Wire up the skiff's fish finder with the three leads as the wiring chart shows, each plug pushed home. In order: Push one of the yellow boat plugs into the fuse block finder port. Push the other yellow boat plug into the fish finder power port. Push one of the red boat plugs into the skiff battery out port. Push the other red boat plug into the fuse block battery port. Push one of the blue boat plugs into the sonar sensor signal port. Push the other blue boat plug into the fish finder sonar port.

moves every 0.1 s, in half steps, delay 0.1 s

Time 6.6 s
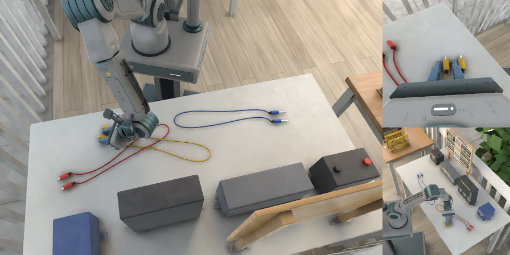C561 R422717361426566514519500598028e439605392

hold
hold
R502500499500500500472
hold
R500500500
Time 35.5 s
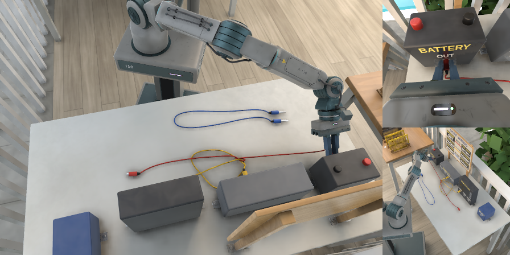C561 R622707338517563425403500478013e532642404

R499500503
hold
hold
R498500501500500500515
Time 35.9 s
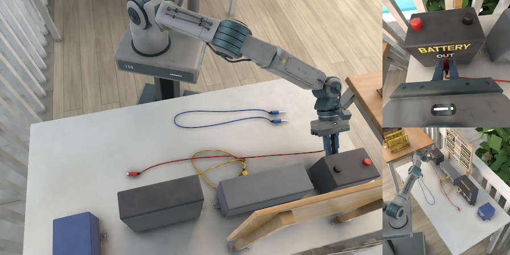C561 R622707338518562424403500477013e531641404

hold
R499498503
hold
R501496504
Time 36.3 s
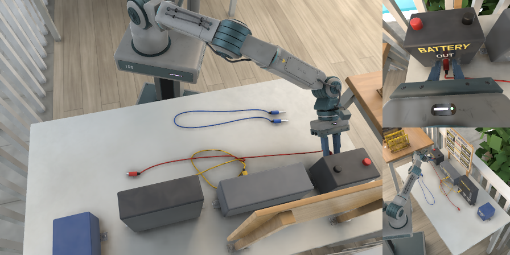C561 R622706338518562424403500477028e531641404

R492482517500506500500e497488499
R480466531500512500500
R452452537500522500500
R423452532500532500500
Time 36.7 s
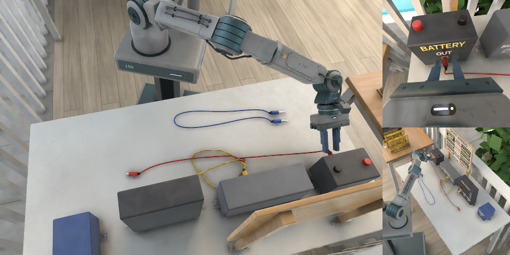C561 R619702343514562423402501482028e530638404

R396466514503536501500
R377484493503536501500e451448477
R370496479503536501500e444458470
R369500477503536501500
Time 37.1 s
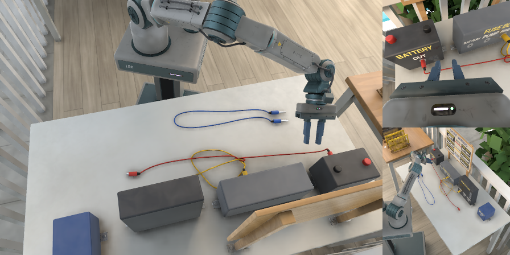C561 R599697345496563423400501506028e523625403

R371500480504536499500
R371500480504536499500
R371500480503536501500e445470479
R371500480504536502500
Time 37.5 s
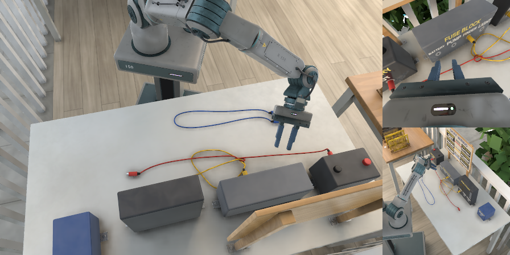C561 R573697341479565427404501529028e512616398

R371502480504536499500
R373500479503536501500
R372502482503536501500e443478483
R375500483503534501500e441480484
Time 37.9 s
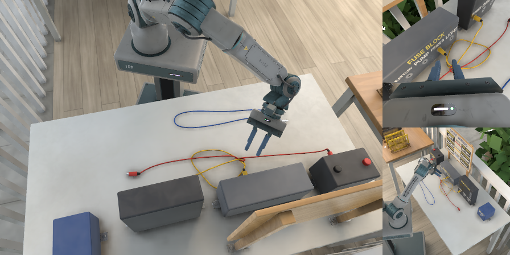C561 R548697337462566435414501551028e501611395

R372500482503534498500e441480487
R375498483502534499500e441480491
R376500484502536499500
R376500484502536499500
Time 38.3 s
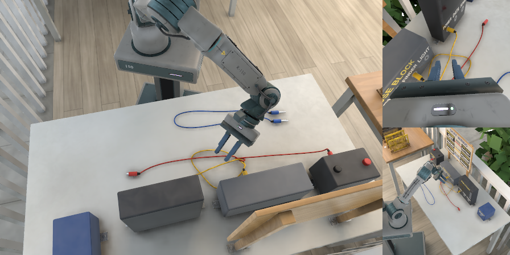C561 R523697333449568447429501570028e489606392

R376500484503534498500
R379500485503534498500
R379500485502534499500e440494492
R379502485502534499500
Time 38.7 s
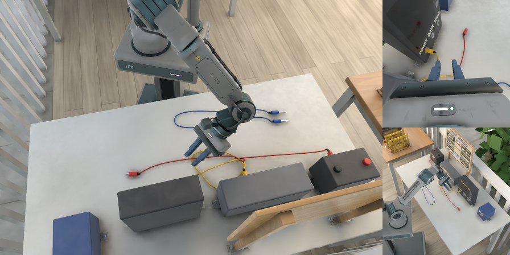C561 R498697330439569462448500585028e478603391

R380506487501536497500
R387510487501538497500
R408522492502538499500
R430532496500536500500
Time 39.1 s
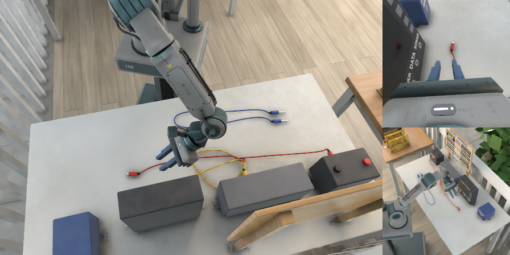C561 R475698327432571479471500596028e467603390

R455536501500530500500
R472532502500524500500
R487526502500518500500
R494520502500512500500
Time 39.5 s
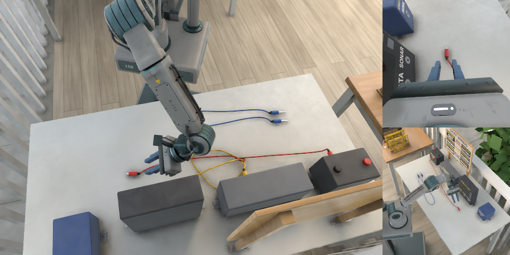C561 R466705327430571493490500600028e464609385

hold
hold
hold
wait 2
R479510497e485506496
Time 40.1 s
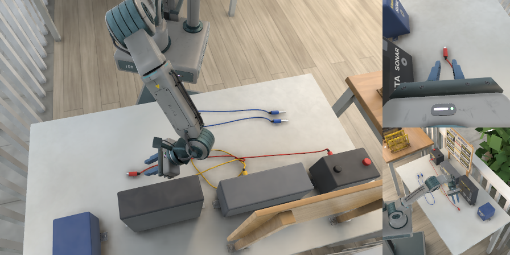C561 R466707327430571496494500600028e464611384

R461522495e476512492
R448532494
R453532495
R463528498
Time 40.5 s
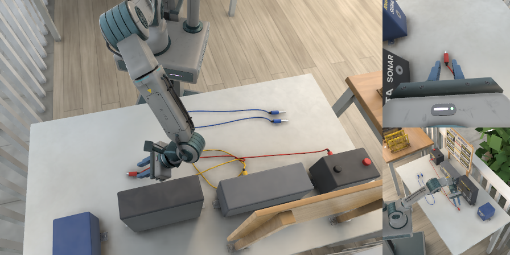C561 R458712326429571496494500600028e460613383

R473524499
R482518498
R487512499
R493506500
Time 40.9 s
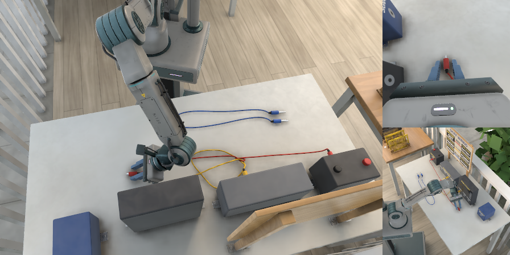C561 R453716326429571496494500600028e458615382

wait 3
R500500500
hold
hold
R500500500500502500472
hold
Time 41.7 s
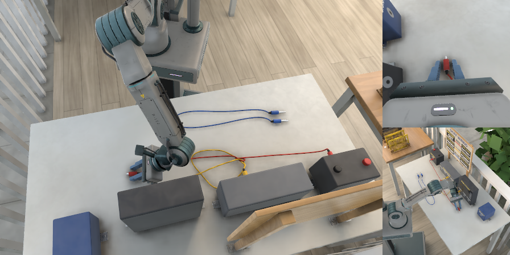C561 R452717326430571496494500600028e457616382

hold
hold
R500488500500496500500
R501464497500490500500
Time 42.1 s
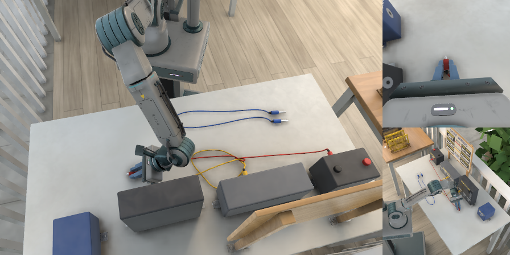C561 R452717326429571496495500600013e457616381

R509440499500480500500
R522426500500472500500
R545432503500466500500e505442540
R572448507500462500500e515456533
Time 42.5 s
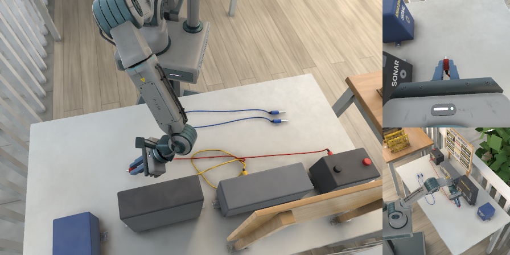C561 R455705326431571485479500598013e457607387

R593472512500462500500e529470522
R609490516500462500500e541484514
R618500517500462500500e545492506
R618504517500462500500
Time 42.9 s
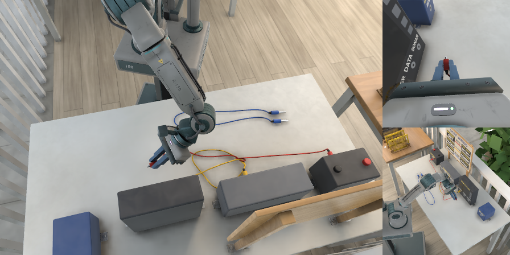C561 R475700328437571467454500589013e462600392

R616502518500464500500
R617504520502464499500
R619502519502462499500
R619502519500462500500e543508503
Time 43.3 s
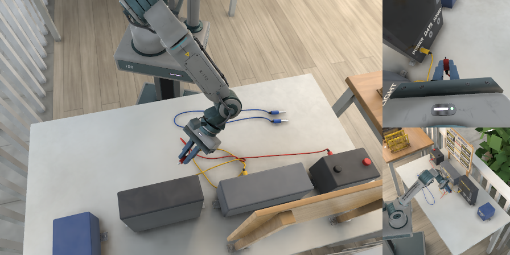C561 R499700332447571453433500574013e472600393

R619504519500462500500e543512500
R619504519500462500500e544514502
R619502519499462498500e545512503
R620502521499462498500e545514503
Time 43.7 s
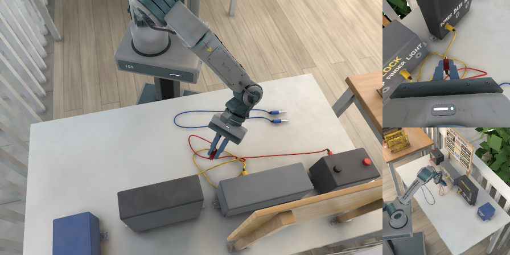C561 R522701336461571441416499554013e481602393

R618502522500464500500e545516503
R618504522500464500500e545520503
R620502521500462500500e545520503
R620504521502462499500e545522503
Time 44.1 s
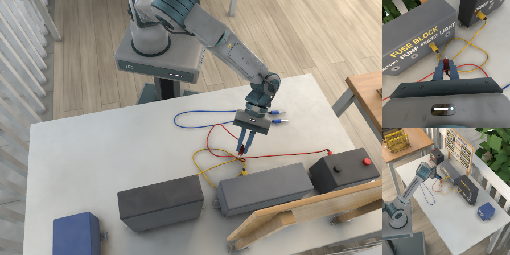C561 R547701340478571433405500531013e491606394

R613506513502462499500e539522500
R600510502499460498500e529524497
R582512489499460498500e516522492
R560516479499462498500e503522486
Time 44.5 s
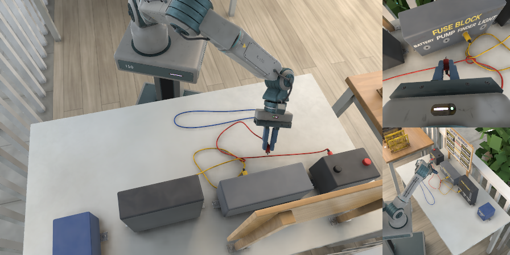C561 R569703342496571429400499505013e499610394

R540516470499466498500
R524516467502472499500
R514512471502480499500
R507508478500486500500
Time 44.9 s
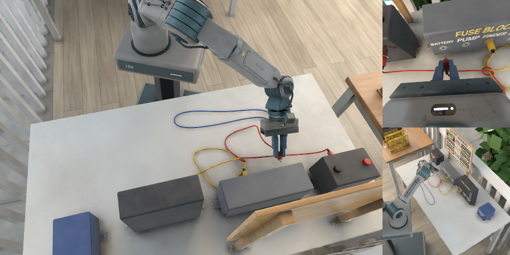C561 R577706337512571431401500483013e499614391

R504506488
hold
hold
hold
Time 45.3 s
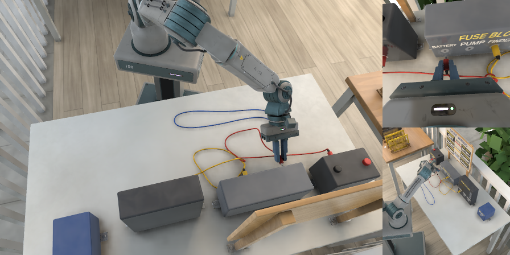C561 R578707335515571431402500478013e498616390

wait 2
R502500489502498499500
R504500478
R505500475501498497500
R505498479
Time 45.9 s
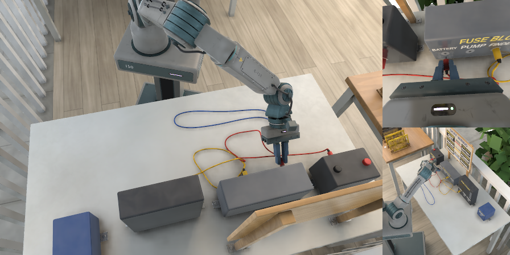C561 R578707332516571432403500478013e498616389

R505498482
R504500481
R504500478
R505500475
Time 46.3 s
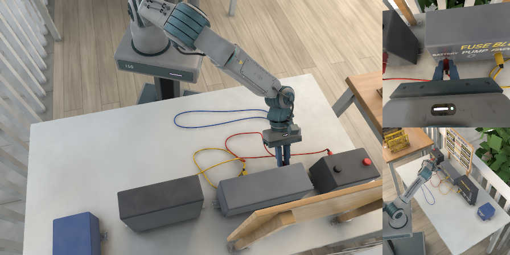C561 R579707329517571432403501477013e498618389

R506500477
hold
R504500485
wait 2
R501500494
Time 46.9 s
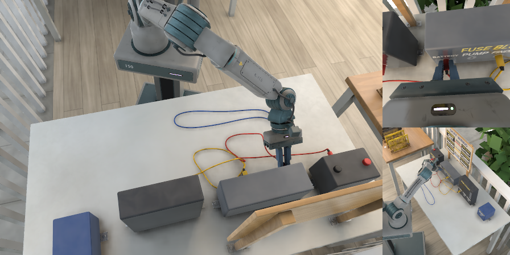C561 R579707328516572432403501477013e498619388

R498500501
R499500503
hold
hold
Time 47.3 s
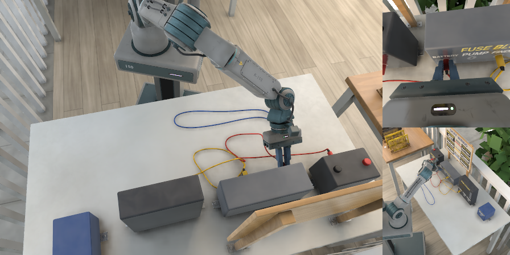C561 R579707328517571431403501477013e498618388

R498500501501500502515
hold
hold
R501500502
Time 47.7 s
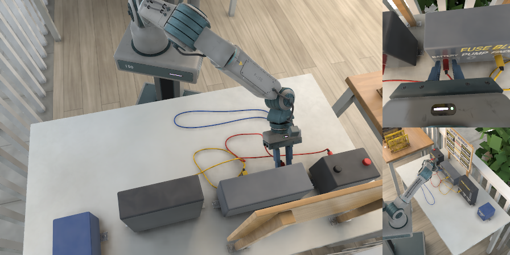C561 R579707328517571432403501477028e498618388

R499492510500498500500
R496476527500492500500e483476507
R490464543500484500500e467458512
R486462555500474500500e458448516
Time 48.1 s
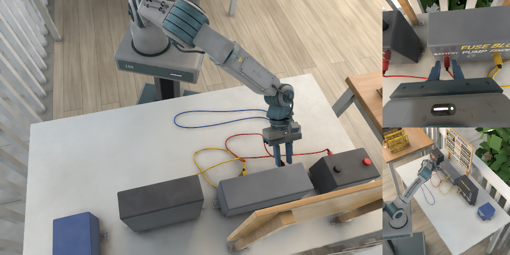C561 R579704332519571432404500473028e497616389

R487470559503468501500e453448517
R487480559508464504500e453456512
R488488554512464507500
R487494549513464508500
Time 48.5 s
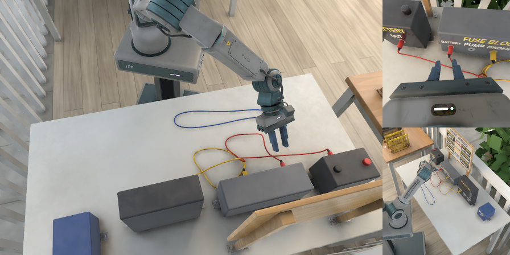C561 R576699344532573440412500453028e488606392

R488498547513464508500
R489502544513462508500
R489504544509462506500
R490504546505462504500
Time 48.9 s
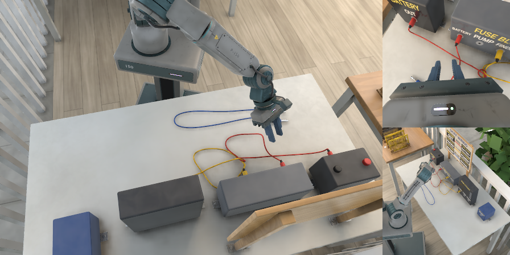C561 R574699353541580456427500432028e481601394

R490504546501462502500
R490502543498462497500
R492502542496462491500e458502492
R492502542494464487500
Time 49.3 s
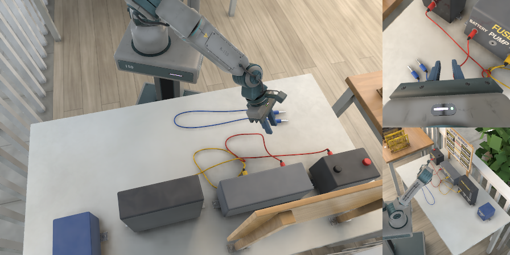C561 R572699362551579468447499415028e475599395

R492504539494466484500
R497506538495466482500
R497506536495464482500
R497508536495464482500
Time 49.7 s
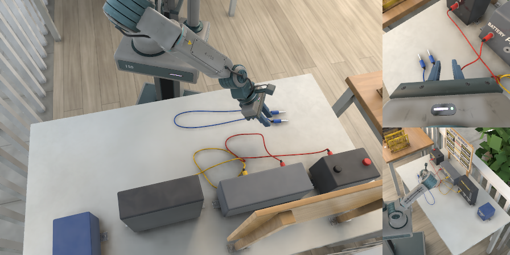C561 R571700370566572479470500405028e464604389

R499512534497464485500
R501520531501466490500
R502524525499470496500
R505524518501476497500
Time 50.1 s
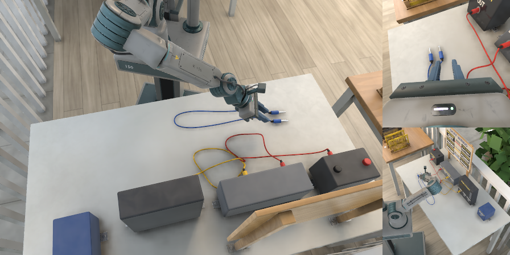C561 R570703376575566495494500400028e455613383

R505522511501482497500
R506518506500486500500
R504512502500492500500
hold
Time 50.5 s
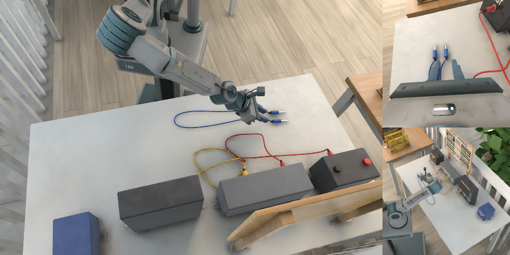C561 R572707378576565504506500400028e458615382

hold
hold
hold
hold
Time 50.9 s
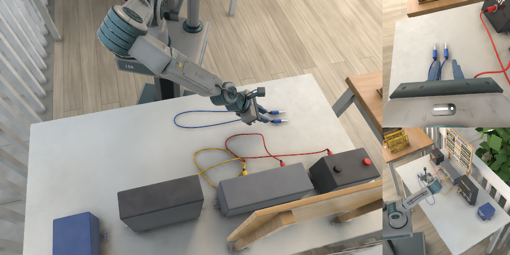C561 R572708378576565505506500400028e458616382

R520510501
R540520502
R553530503
R548530504501500502500
R538526503
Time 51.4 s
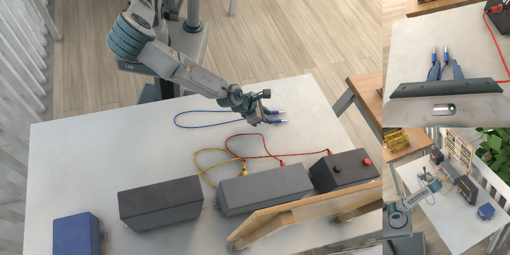C561 R578711378576565505506500400028e464619379

R530520502500500500500
R518516502
R512510499
R506506501
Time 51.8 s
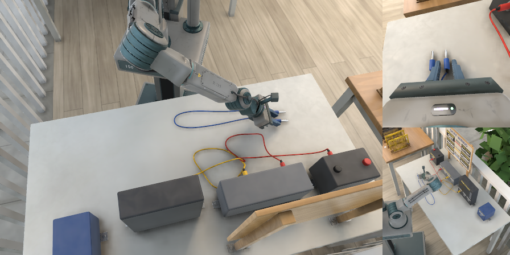C561 R585716379576565505507500400028e471624378

R503502501
hold
hold
hold
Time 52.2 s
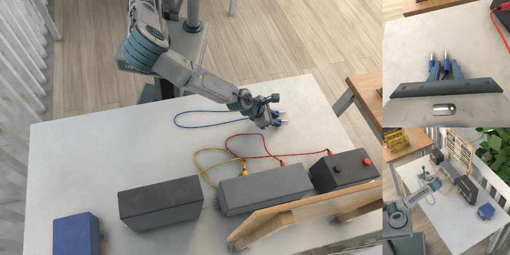C561 R586717379576565505506500400028e471625377

R500500500500500500472
hold
hold
hold
R499486498500502500500
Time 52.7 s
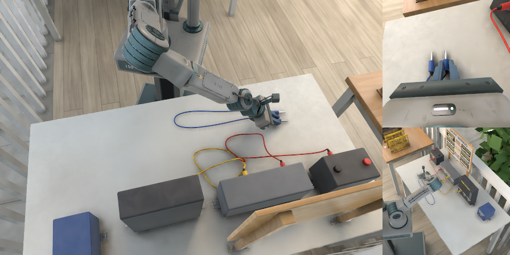C561 R586717379576565505506500400013e471625377

R499464498500508500500
R488438493500516500500
R472420487500524500500
R444426475500526500500
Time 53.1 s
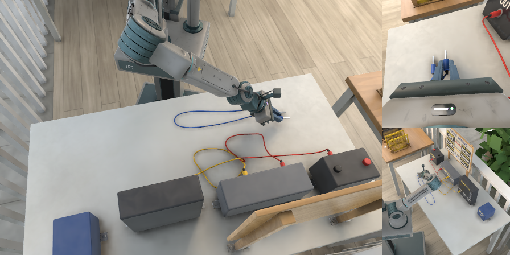C561 R584708378576565499499500400013e470620380

R416450465500526500500
R397476458500524500500
R389492457500522500500
R387500458500520500500
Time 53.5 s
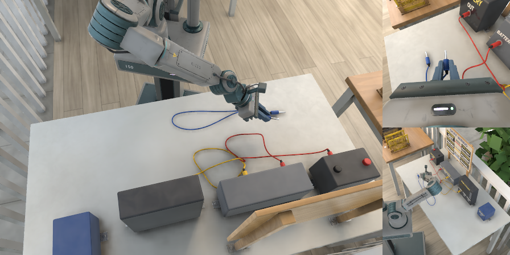C561 R567699371575565486481500402013e453612384

R387502458500520500500
R387504458500520500500
R387502458500520500500
R387502458500520500500
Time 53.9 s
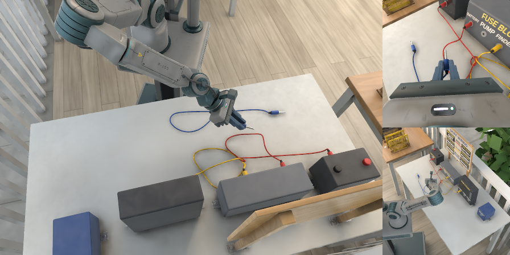C561 R544700362572565475468500405013e432613388

R387502458500520500500
R387502458500520500500
R387502458500520500500
R386502456500520500500
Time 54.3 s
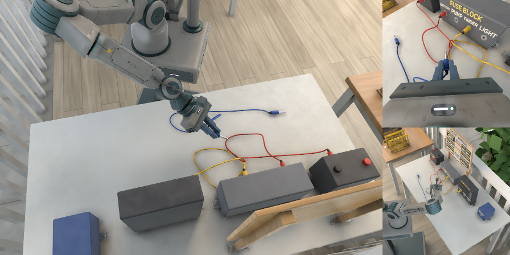C561 R521700354568565466455500411013e415613397

R387502458500520500500
R386502456500522500500
R387502458500522500500
R386502456500520500500
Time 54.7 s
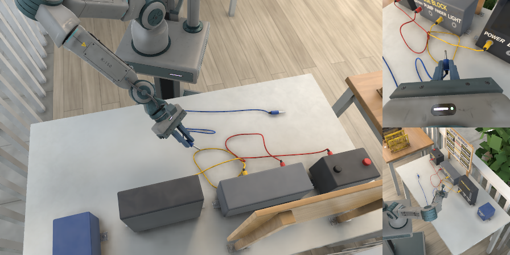C561 R498700345562565456442500419013e403612408

R387502458500520500500
R387504458500520500500
R386504459500520500500
R384502457499520503500
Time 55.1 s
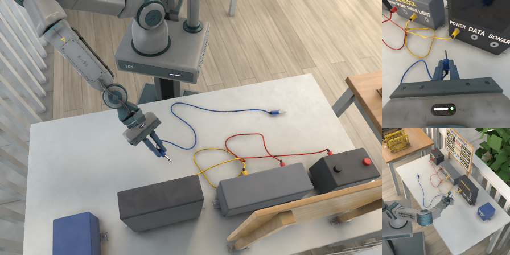C561 R475701337556565448431501427013e396610418

R386502459499520503500
R387502458500522500500
R386504459500522500500
R384502460500522500500
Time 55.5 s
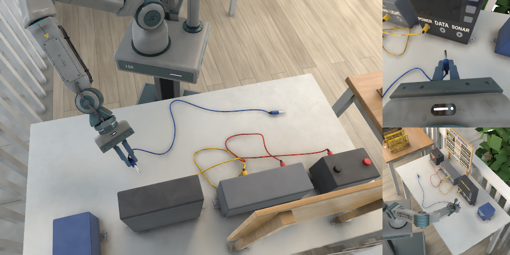C561 R452701328547565440422500438013e393609424

R386502459500520500500
R386502456500520500500
R387504453500522500500
R401508449500526500500
